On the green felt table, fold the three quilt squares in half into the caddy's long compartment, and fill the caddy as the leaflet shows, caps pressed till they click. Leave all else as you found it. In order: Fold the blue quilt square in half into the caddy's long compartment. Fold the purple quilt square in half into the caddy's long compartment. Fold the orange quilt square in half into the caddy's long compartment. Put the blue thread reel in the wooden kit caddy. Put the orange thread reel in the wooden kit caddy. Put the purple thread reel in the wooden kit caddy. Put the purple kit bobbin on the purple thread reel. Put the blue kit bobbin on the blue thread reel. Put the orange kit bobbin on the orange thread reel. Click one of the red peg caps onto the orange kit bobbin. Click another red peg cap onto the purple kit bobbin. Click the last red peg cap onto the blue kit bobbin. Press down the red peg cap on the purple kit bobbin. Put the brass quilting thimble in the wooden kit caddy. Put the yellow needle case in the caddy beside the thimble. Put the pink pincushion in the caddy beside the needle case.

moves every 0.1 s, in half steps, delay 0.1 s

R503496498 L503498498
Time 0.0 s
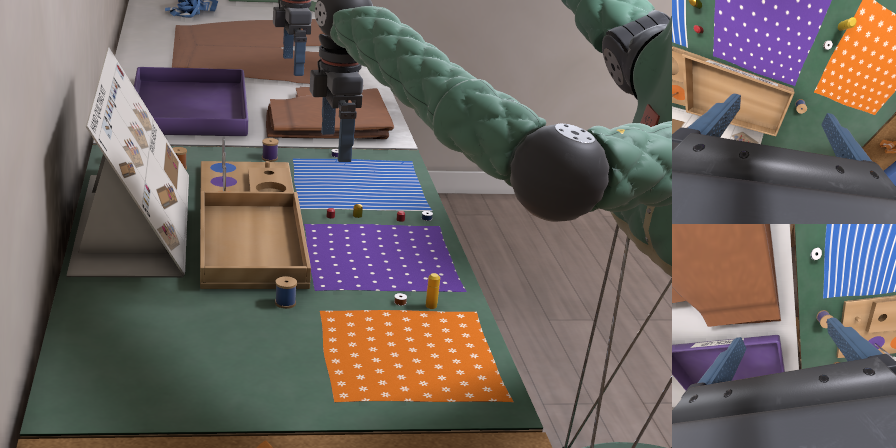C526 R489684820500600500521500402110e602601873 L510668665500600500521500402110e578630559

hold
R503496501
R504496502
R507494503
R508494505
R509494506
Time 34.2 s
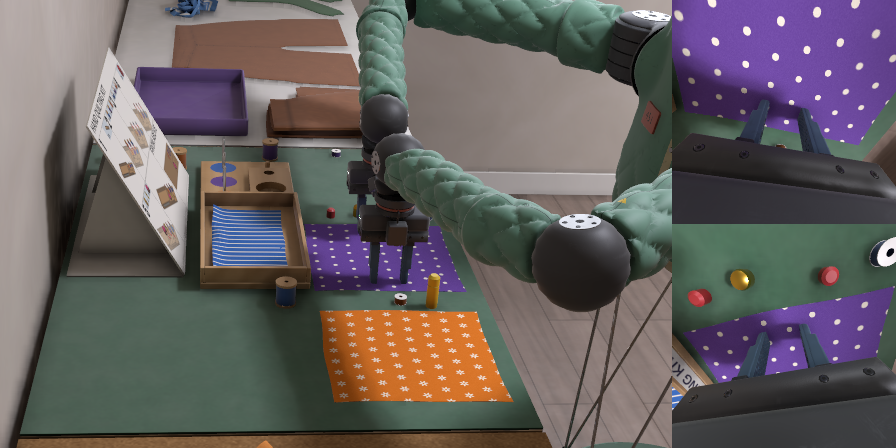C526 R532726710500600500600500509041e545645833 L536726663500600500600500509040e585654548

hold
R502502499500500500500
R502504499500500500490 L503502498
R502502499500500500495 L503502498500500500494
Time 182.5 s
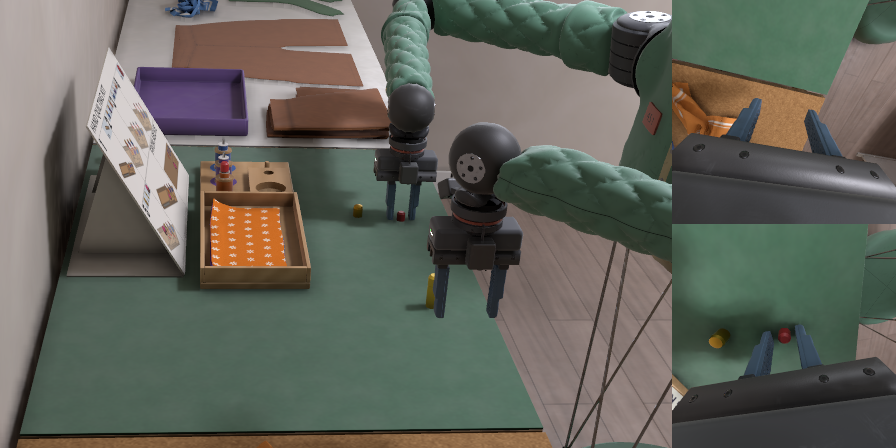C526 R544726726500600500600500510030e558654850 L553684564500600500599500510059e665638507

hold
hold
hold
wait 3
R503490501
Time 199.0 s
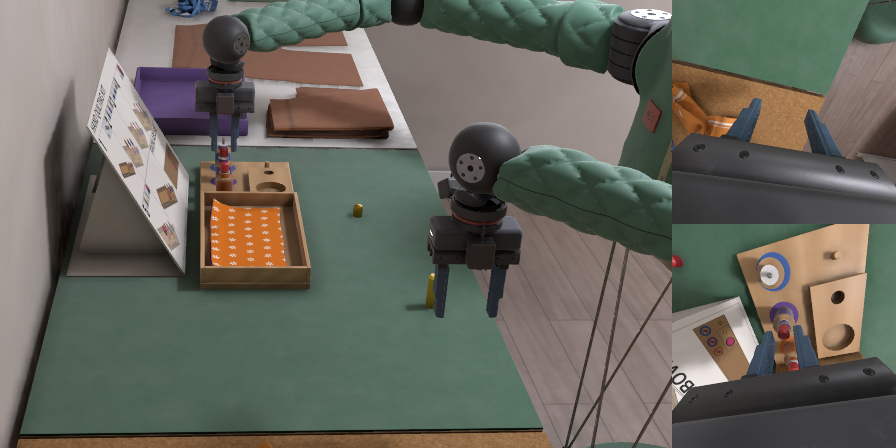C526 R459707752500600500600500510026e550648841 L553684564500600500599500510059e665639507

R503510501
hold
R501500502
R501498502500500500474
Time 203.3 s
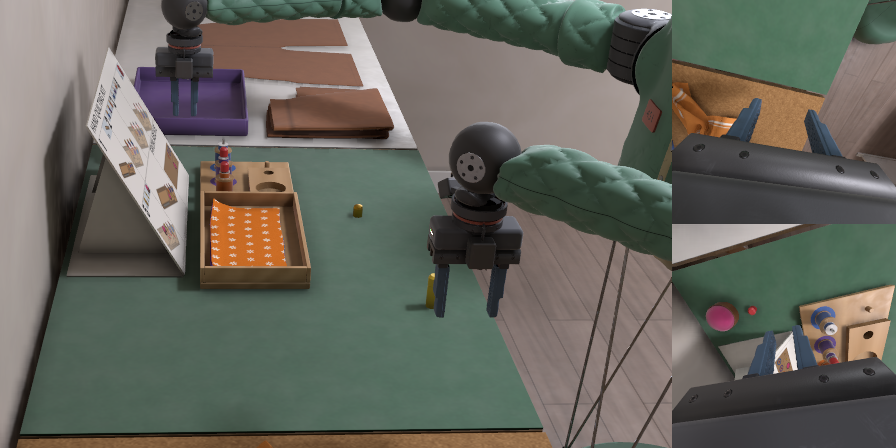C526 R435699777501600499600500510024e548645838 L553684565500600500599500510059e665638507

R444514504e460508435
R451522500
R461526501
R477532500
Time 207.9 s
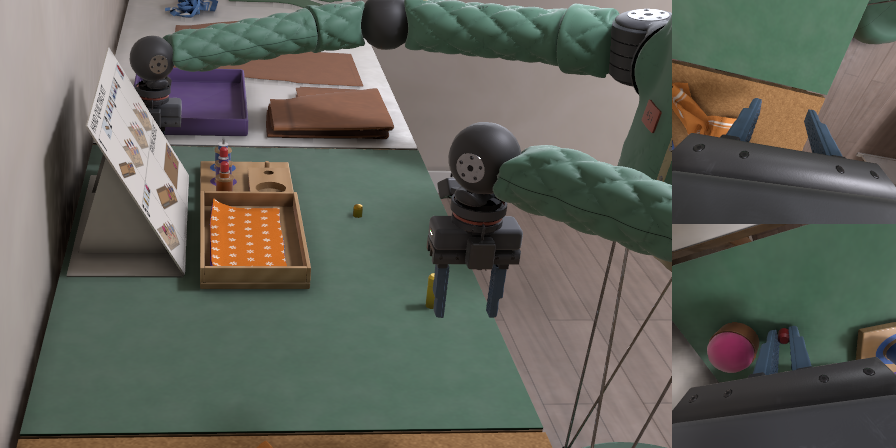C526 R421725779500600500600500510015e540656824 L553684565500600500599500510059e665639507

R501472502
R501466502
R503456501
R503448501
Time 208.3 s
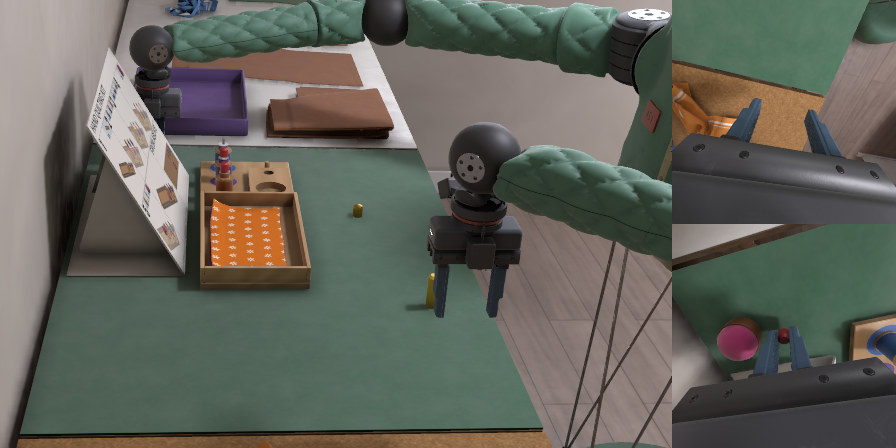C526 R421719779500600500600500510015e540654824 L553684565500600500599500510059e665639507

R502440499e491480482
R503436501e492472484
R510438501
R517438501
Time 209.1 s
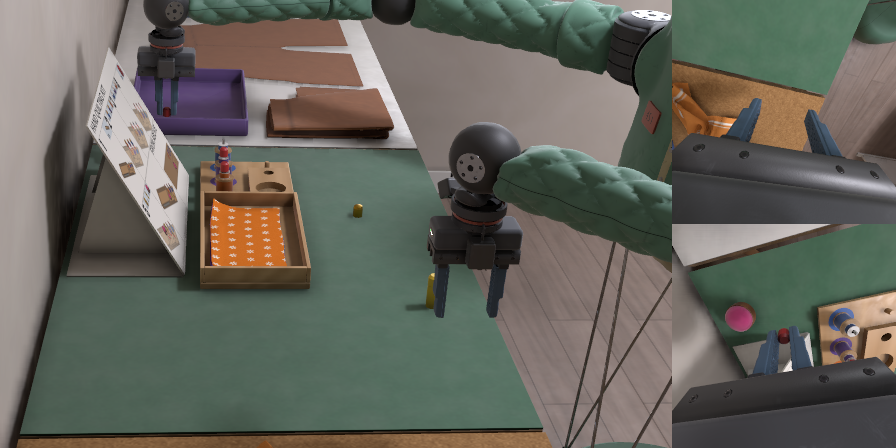C526 R430698778500600500599500510016e544645832 L553684565500600500599500510059e665639507

R564496493e523502530
R561498488e518502524
R562496483e514504519
R561498481e512504516
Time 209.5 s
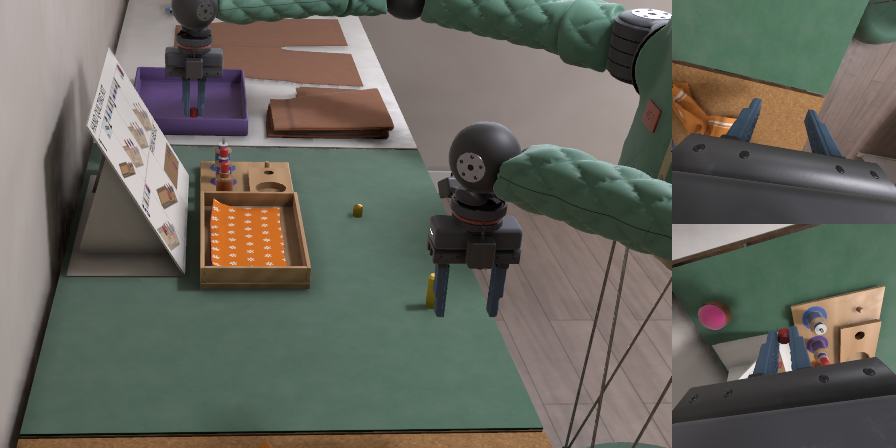C526 R445698775500600500599500510015e552645844 L553684565500600500599500510059e665639507

R556498480
R549500481
R539508483
R529518489
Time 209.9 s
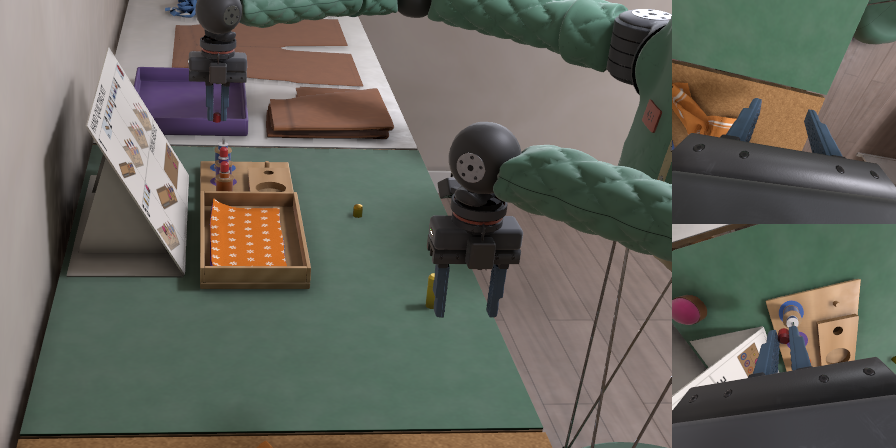C526 R455698771500600500599500510015e556645848 L553684565500600500599500510059e665639507

R516524495
R504522500
R502518499
R502512499
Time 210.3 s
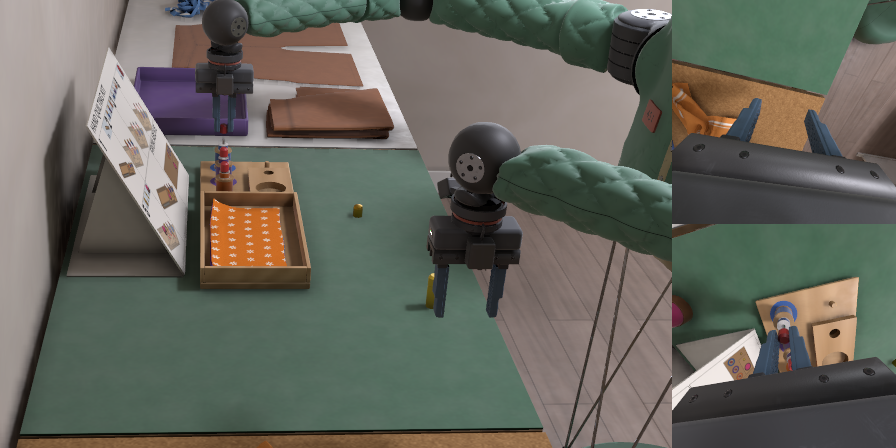C526 R457704770500600500599500510015e557647849 L552684565500600500599500510059e665639507

R503504501
hold
hold
hold
hold
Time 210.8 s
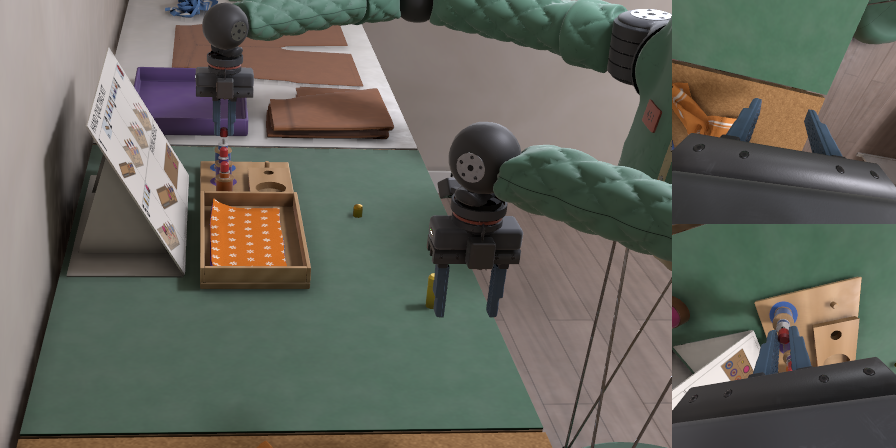C526 R457705770500600500599500510015e557648849 L553684565500600500599500510059e665639507

hold
R502498499
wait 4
R502500503499502503500
R502502503
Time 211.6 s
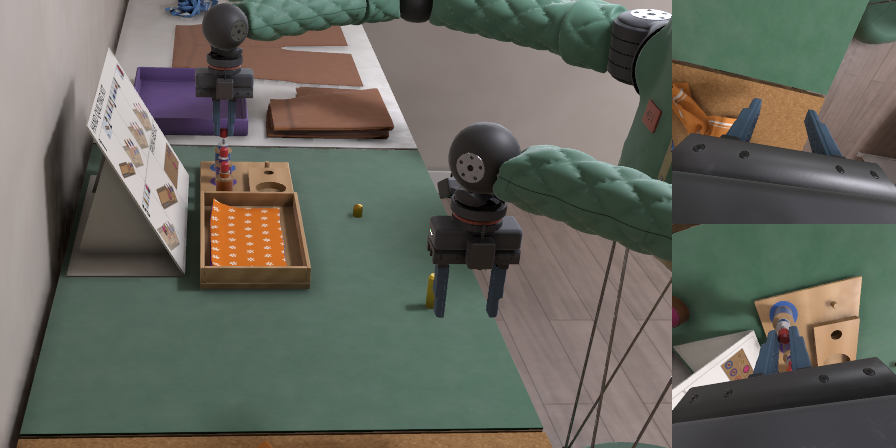C526 R457705770500600500599500510015e557648849 L553684565500600500599500510059e665639507

R501502502
R500502500
R503502501
R503500501
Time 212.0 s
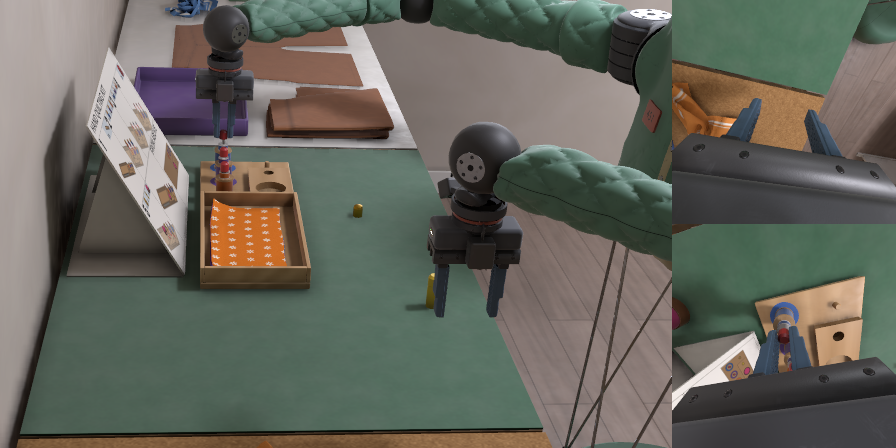C526 R457706770499600500600501510015e557648849 L553684565500600500599500510059e665639507

R503500501
R503502501
R501502502
R501502502
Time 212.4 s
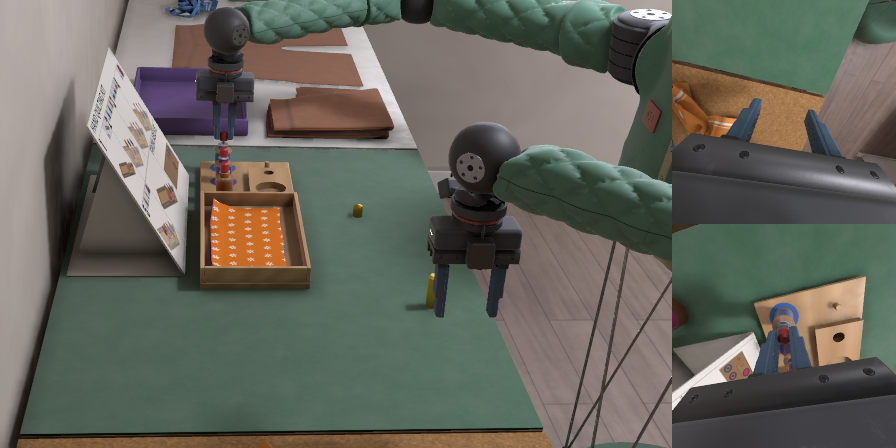C526 R457707770499600500600501510015e557649849 L553684565500600500599500510059e665639507

R502502499
R502502499
hold
R503500501
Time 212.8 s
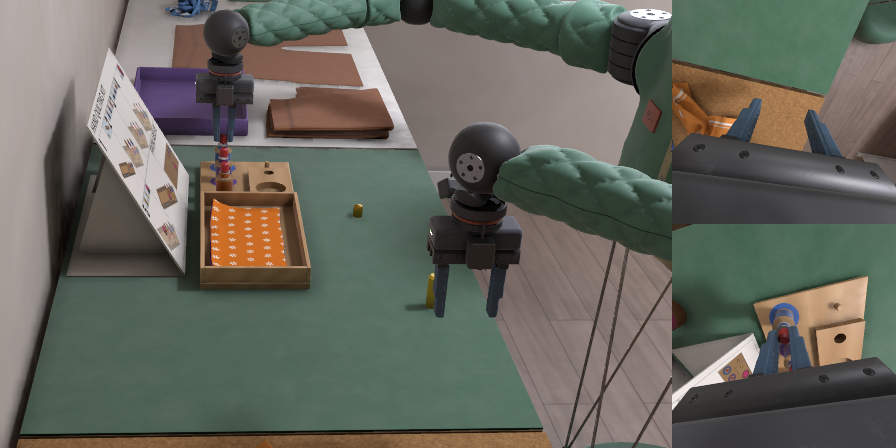C526 R457708770499600500600501510015e557649849 L552684565500600500599500510059e665639507

R503502501
R503502501
R501504502
hold
R503498501
hold
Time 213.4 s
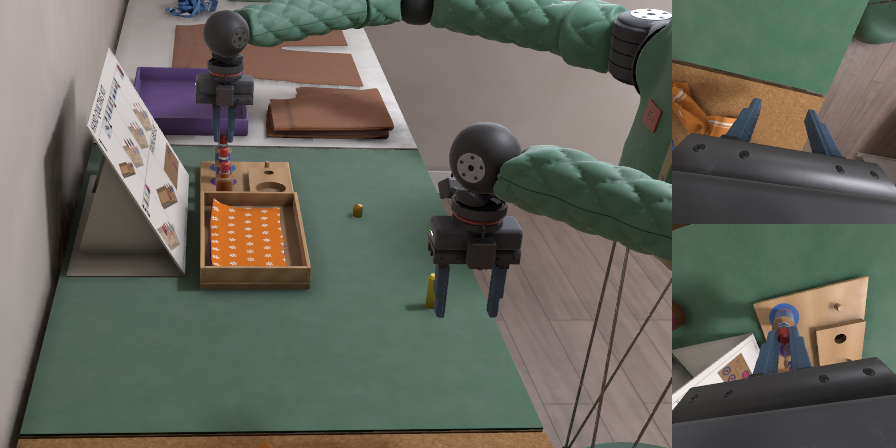C526 R457709770499600500600501510015e557649849 L553684564500600500599500510059e665639507

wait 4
R503500501
R503504501
R501510502
R501514502
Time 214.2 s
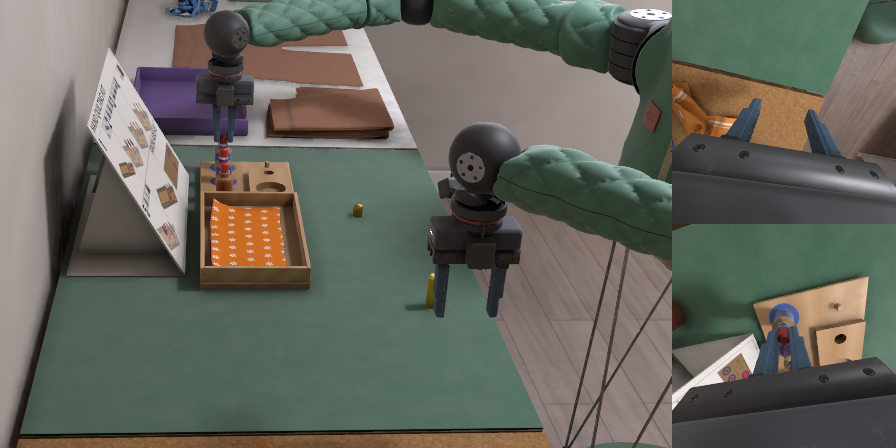C526 R457709770499600500600501510015e557649849 L553684565500600500599500510059e665639507

R501518502
hold
R501518502
R503518501
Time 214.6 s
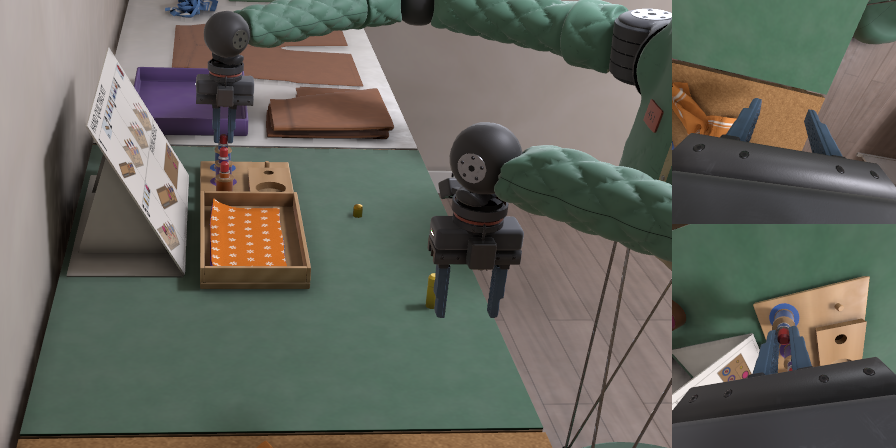C526 R457709770499600500600501510016e557650849 L553684564500600500599500510059e665639507

R503518501
R502518503
R502518503
hold
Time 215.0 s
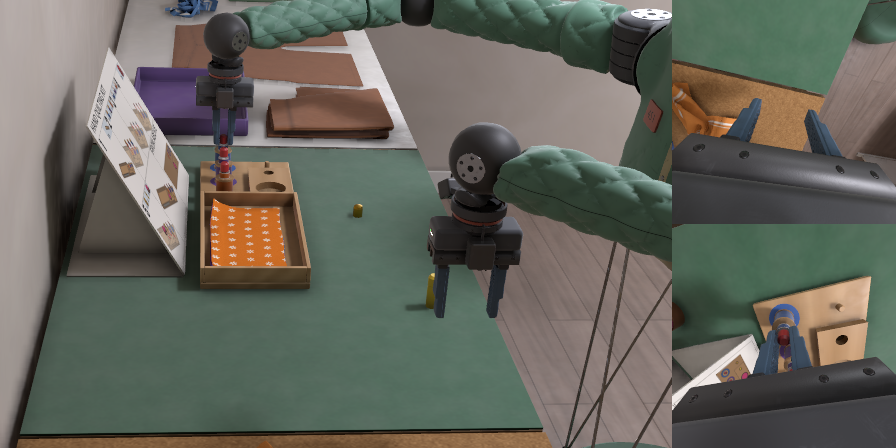C526 R457710770499600500600501510016e557650849 L553684564500600500599500510059e665639507

R504516502
R503518501
R501520502
hold
hold
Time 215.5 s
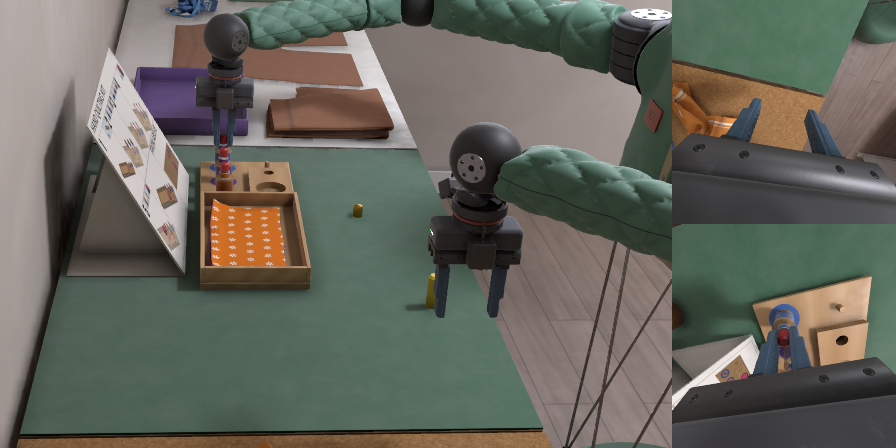C526 R457710770499600500600501510015e557650849 L553684564500600500599500510059e665639507

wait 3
R502514503
R504510502
R504504502
R503498501500500500510
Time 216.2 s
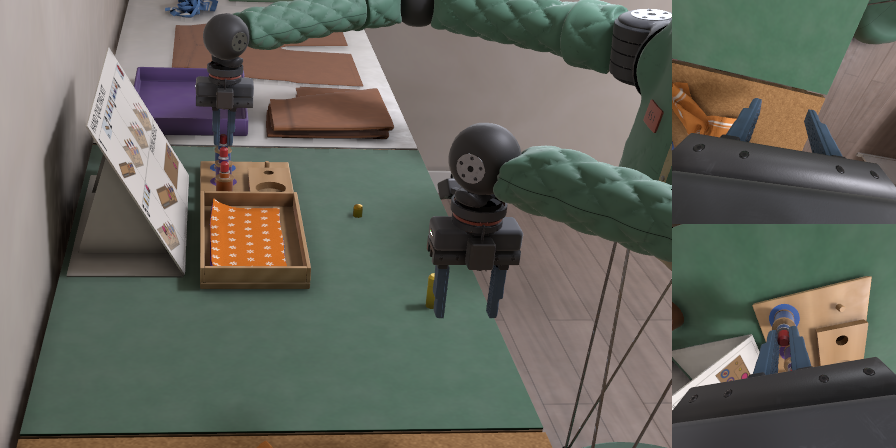C526 R457710770499600500600501510015e557650849 L552684564500600500599500510059e665639507

hold
hold
R504496502
hold
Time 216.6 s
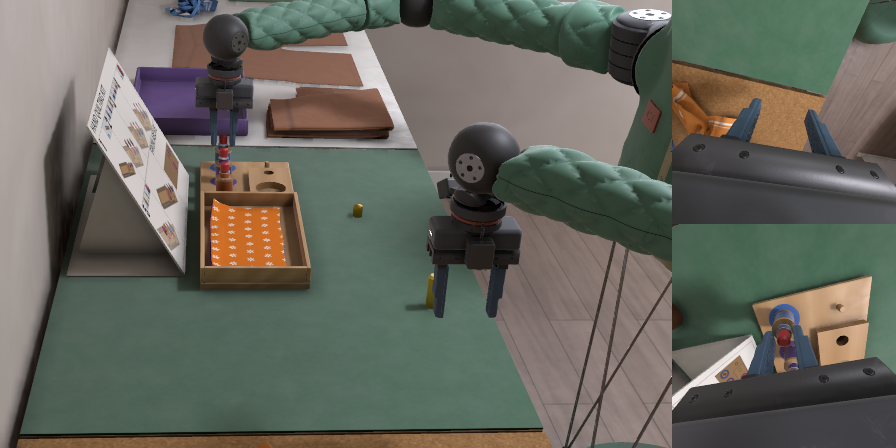C526 R457710770499600500600501510025e557651849 L552684565500600500599500510059e665639507

hold
hold
hold
R500492500501500497500
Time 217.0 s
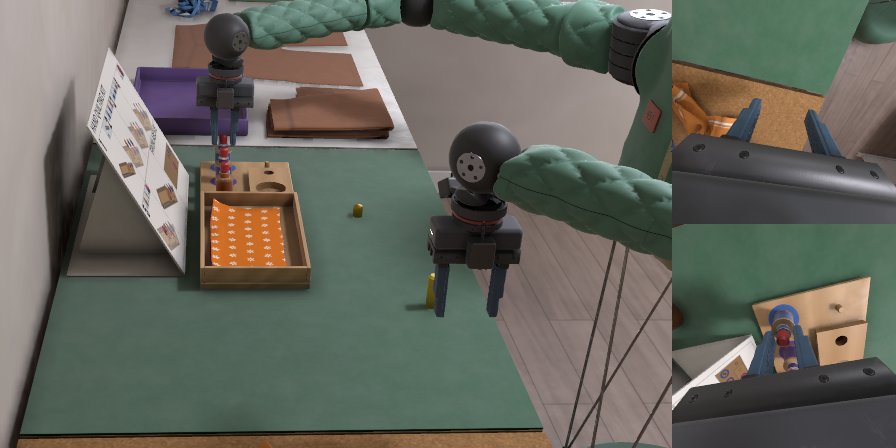C526 R457710770499600500600501510025e557650849 L553684565500600500599500510059e665639507

R500484500
R502478499
R503474501
R503474501
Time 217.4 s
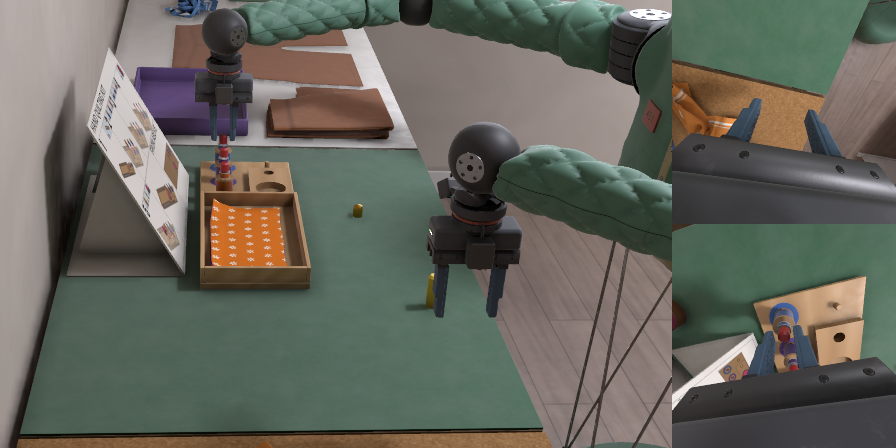C526 R457707770500600500600500510025e557650849 L552684565500600500599500510059e665639507

R500480500
R500488500
hold
hold
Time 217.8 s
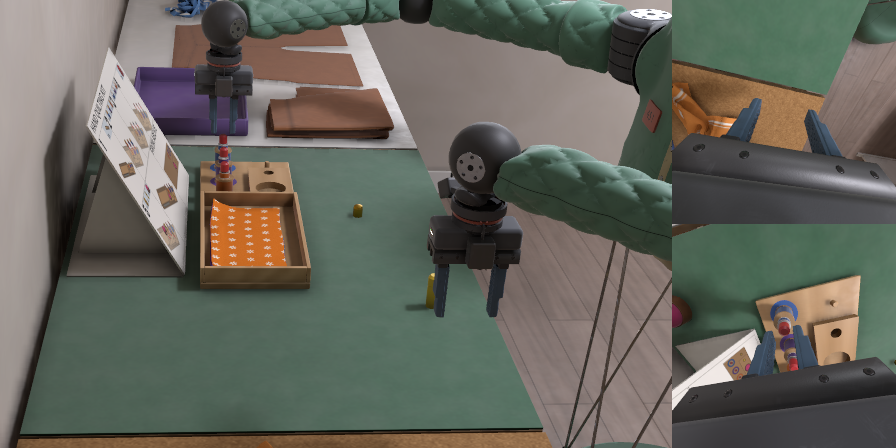C526 R457704770500600500600500510025e556649849 L552684565500600500599500510059e665639507

R503498501500500500475
hold
hold
hold
hold
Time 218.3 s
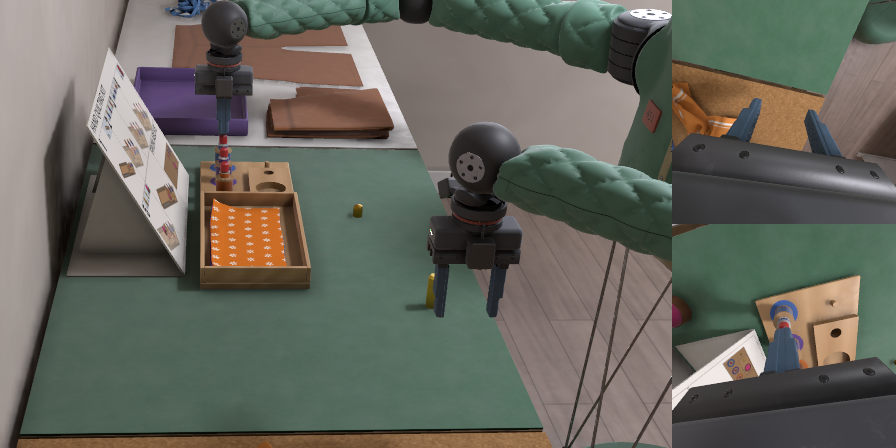C526 R457704770500600500600500510000e556649849 L553684565500600500599500510059e665639507

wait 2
R502500503
R504502502
R503502501
hold
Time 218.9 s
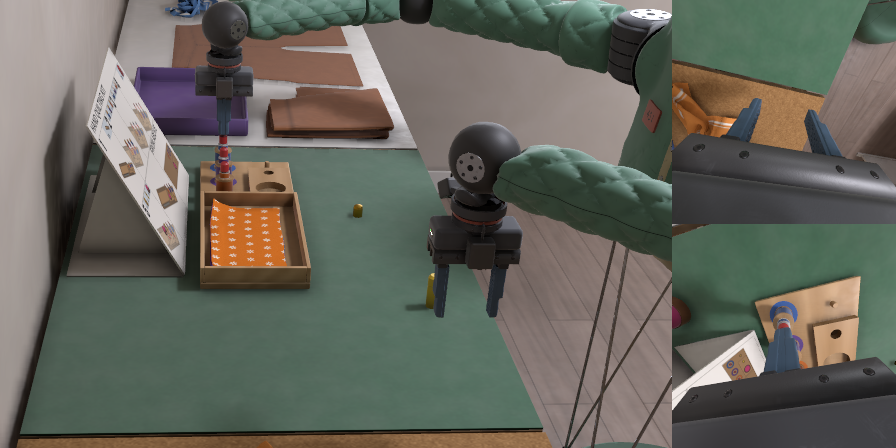C526 R457704770500600500600500510000e557649849 L553684565500600500599500510059e665639507

R501500502
R501502502
R503502501
R503502501
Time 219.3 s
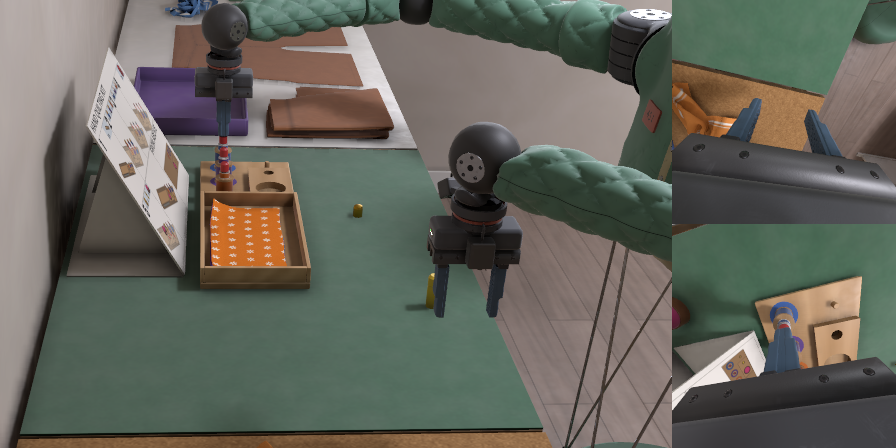C526 R457705770500600500600500510000e557649849 L553684565500600500599500510059e665639507

hold
R503498501
hold
hold
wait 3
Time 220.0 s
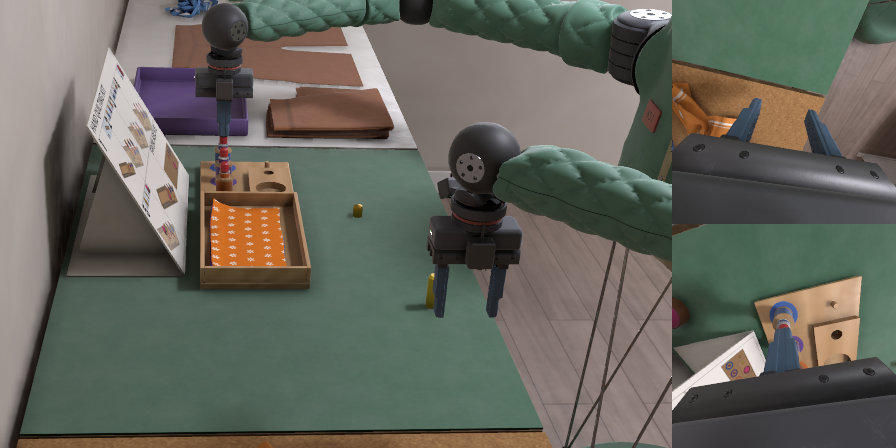C526 R457705770500600500600500510000e557649849 L553684565500600500599500510059e665639507

hold
R501504502
R501510502
R501516502
R501520502
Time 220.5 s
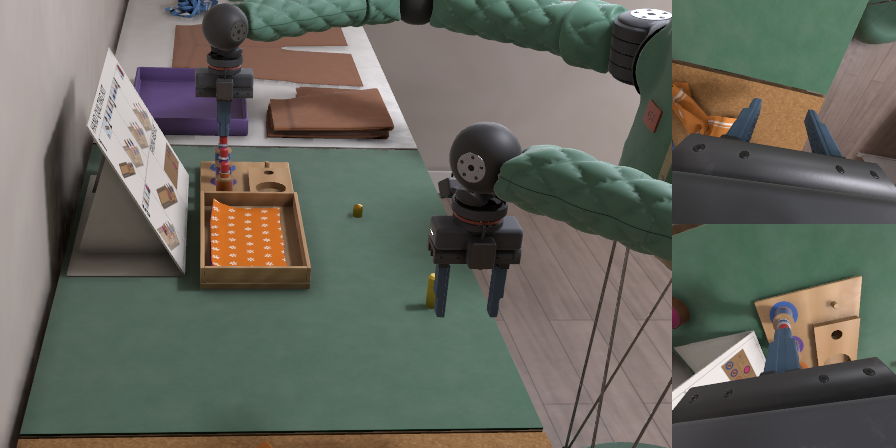C526 R457705770500600500600500510000e557649849 L553684564500600500599500510059e665639507

R501524502500500500500
R501526502
R501526502
R501528502
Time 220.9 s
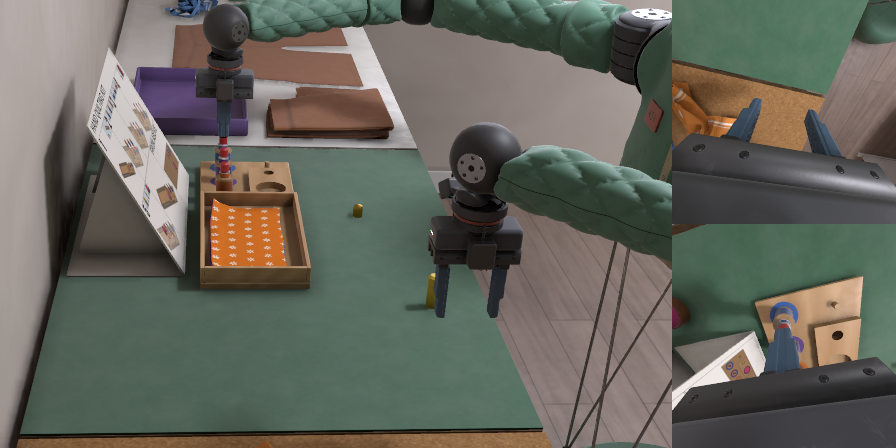C526 R457705770499600500600500510000e557650849 L553684564500600500599500510059e665639507

hold
hold
R503530501
hold
R503528501
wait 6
R503520501
R503512501
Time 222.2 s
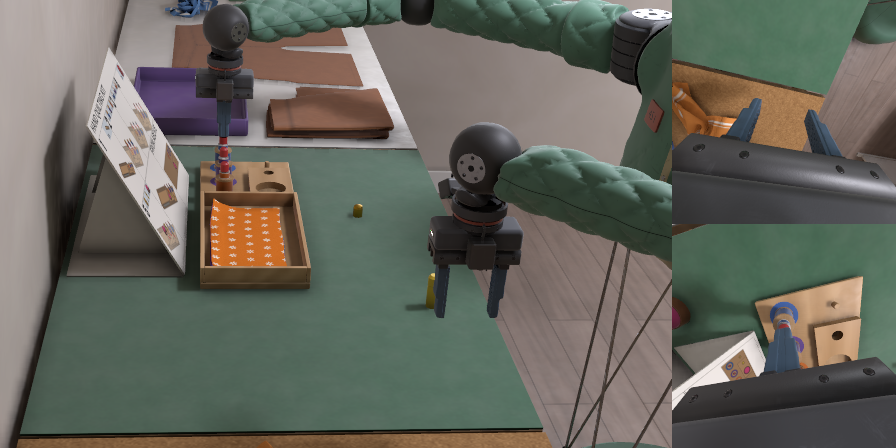C526 R457705770500600500600500510000e556650848 L553684564500600500599500510059e665639507

R503504501
R503498501
R503492501
R503490501498500501526
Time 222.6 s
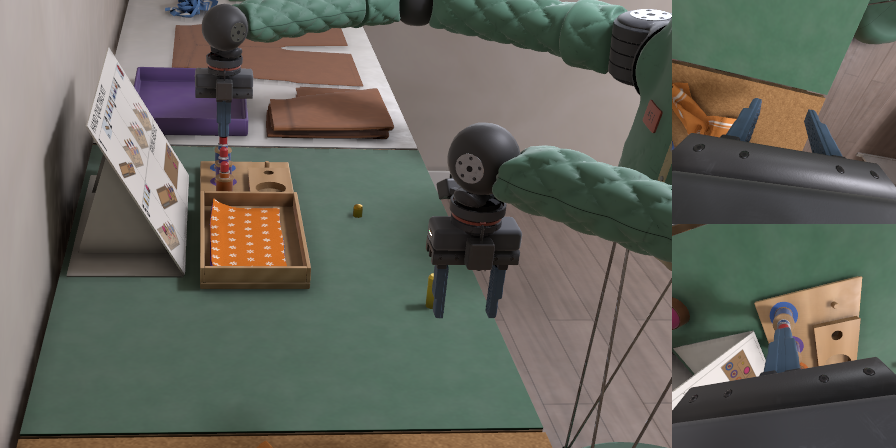C526 R457705770500600500600500510000e556650849 L552684564500600500599500510059e665639507

R503490501
hold
hold
hold
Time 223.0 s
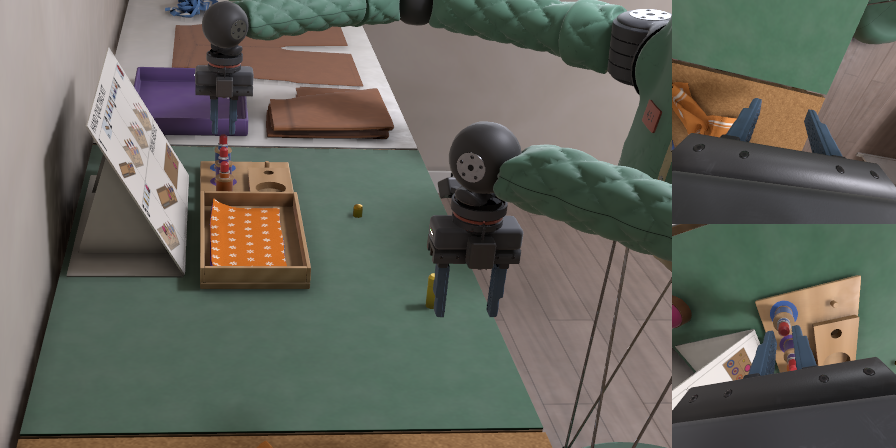C526 R457704770500600500600500510026e557649849 L553684564500600500599500510059e665639507

hold
R503504501
R503510501
R503514501
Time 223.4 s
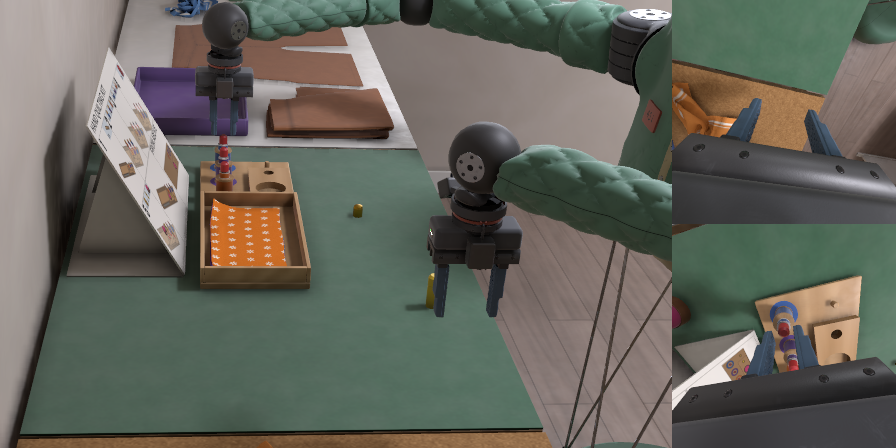C526 R457705770500600500600500510026e557650849 L552684565500600500599500510059e665639507

R501514502
R501512502
R503510501
hold
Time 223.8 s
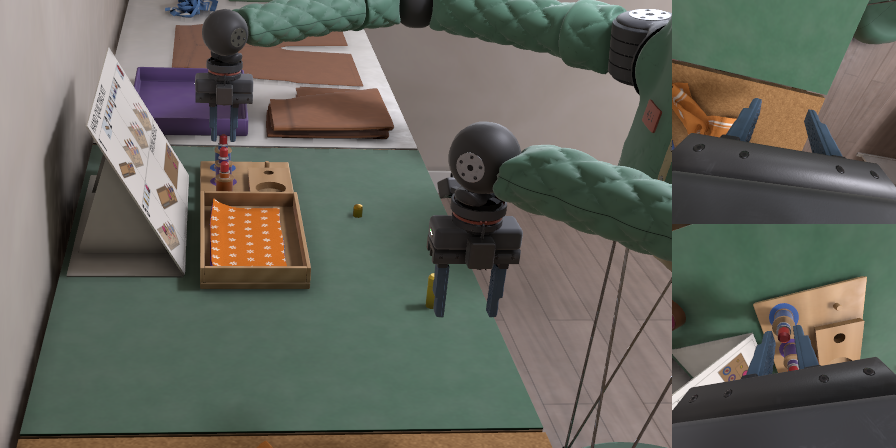C526 R457708770500600500600500510026e557651849 L552684565500600500599500510059e665639507

R501500502
R501498502501500502474
hold
hold
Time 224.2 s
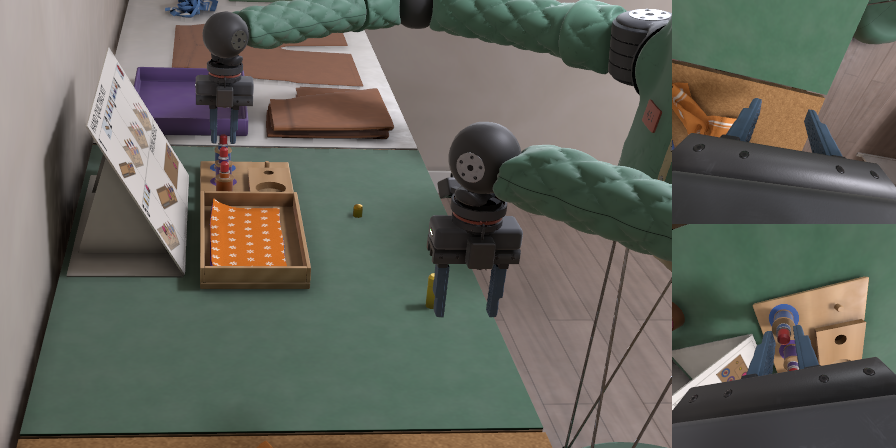C526 R457709770500600500600500510026e557651849 L553684565500600500599500510059e665639507

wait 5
R502496499500500500500
hold
hold
R503494501
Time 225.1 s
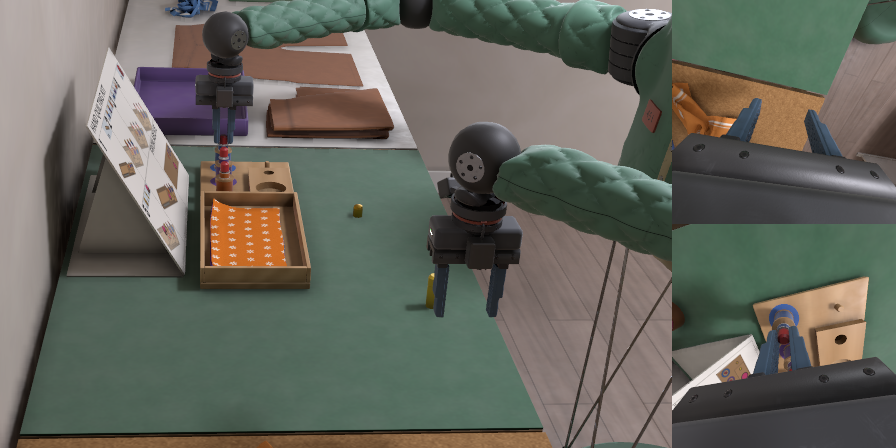C526 R457709770500600500600500510015e557651849 L552684565500600500599500510059e665639507

hold
hold
hold
R502494499500500500511
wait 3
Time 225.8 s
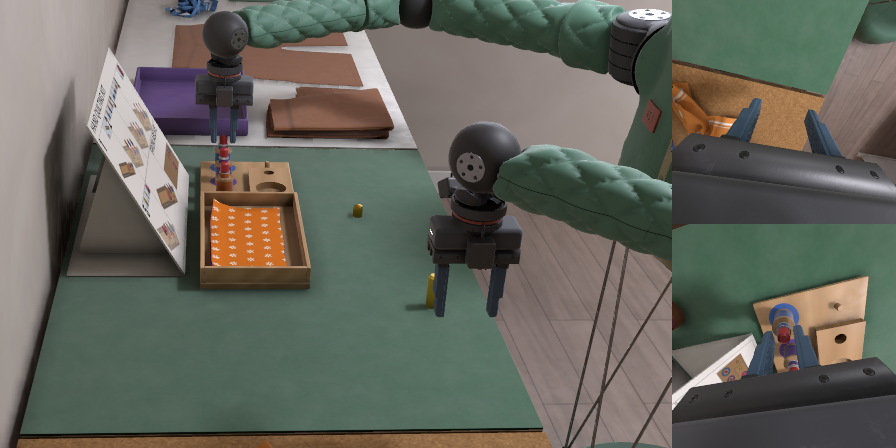C526 R457709770500600500600500510026e557651849 L553684565500600500599500510059e665639507

R501498502
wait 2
R503490501
R503484501
R503476501
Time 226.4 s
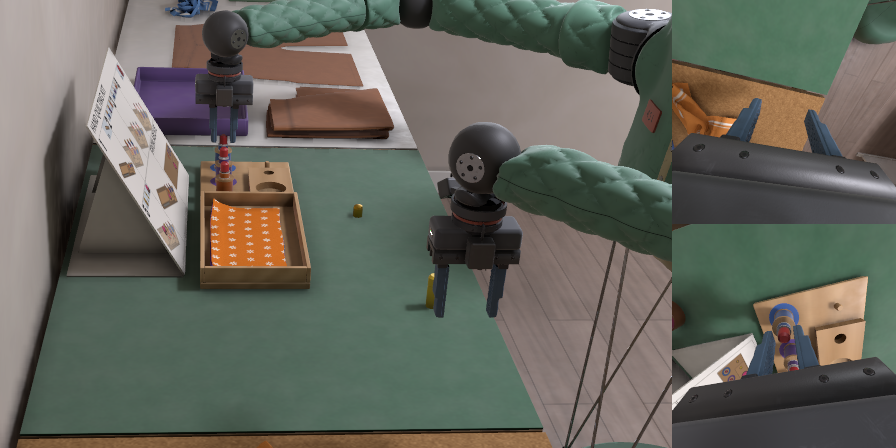C526 R457708770500600500600500510026e557651849 L552684565500600500599500510059e665639507

R502470499500500500495
R503472489
R505476478499500498494e483490480
R506486468
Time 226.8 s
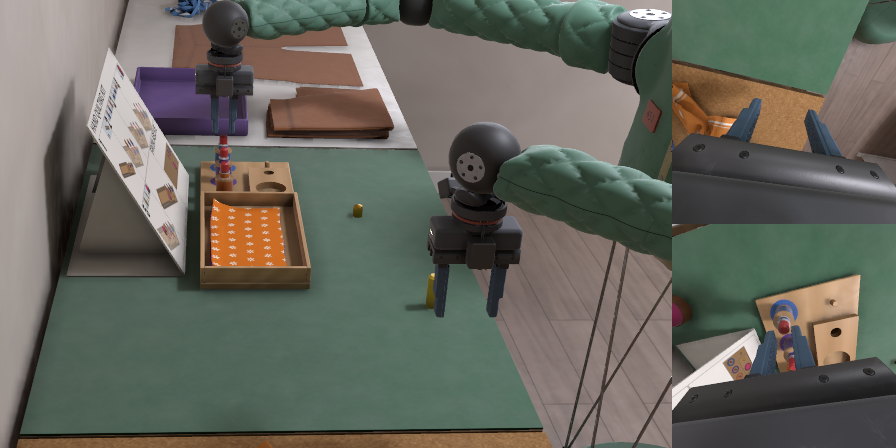C526 R457703769500600500600500509021e556650848 L553684565500600500599500510059e665639507

R506492464500500500494
R506498461
R505498462
R505498466
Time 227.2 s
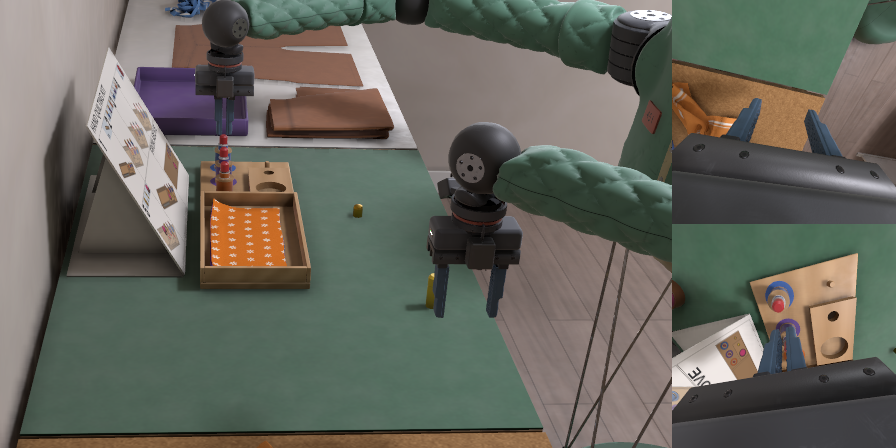C526 R458701761500600500600500510008e553648845 L552684564500600500599500510059e665639507

R506498468498500501492
R505500474
R503504482
R502506492
